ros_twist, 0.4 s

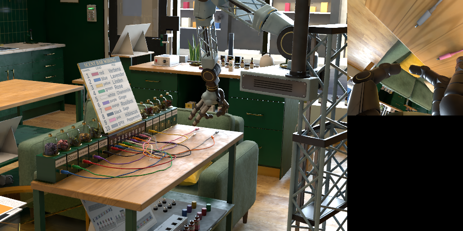R 662 -253 946, 17 -37 -91, 53 82 -24, 18, tips 0 -22 158, 30 124 157, 0 19 160, -30 124 157. Base. Camera -1015 1937 1569, 65 -73 -22, -74 -67 2

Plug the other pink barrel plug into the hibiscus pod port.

twist: {linear: {x: 0.007, y: 0.022, z: 0.028}, angular: {x: 0.06, y: 0.00, z: -0.16}}
gripper: {position: 0.017}
thumb: {thumb_x: 0.000, thumb_y: 0.000, thumb_z: 0.000}
index: {index_x: 0.000, index_y: 0.000, index_z: 0.000}
middle: {middle_x: 0.000, middle_y: 0.000, middle_z: 0.000}
ring: {ring_x: 0.000, ring_y: 0.000, ring_z: 0.000}
cmd_vel: {linear: {x: 0.000, y: 0.000}, angular: {z: 0.000}}
